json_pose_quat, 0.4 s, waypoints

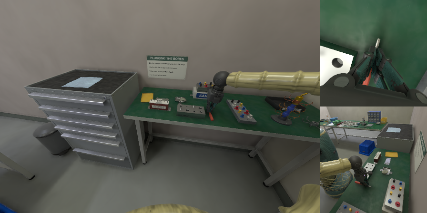R 657 -481 27, 15 -5 -99, -34 -94 0, 4. Base. Camera 136 -19 467, 80 -17 -57, -21 -98 0
{"arm": {"position": [0.657, -0.481, 0.027], "rotation": [0.013, 0.982, -0.173, 0.077], "gripper": 0.004}, "base": [0.000, 0.000, 0.000]}

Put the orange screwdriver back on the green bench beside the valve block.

{"arm": {"rotation": [0.013, 0.981, -0.176, 0.077], "gripper": 0.000}}
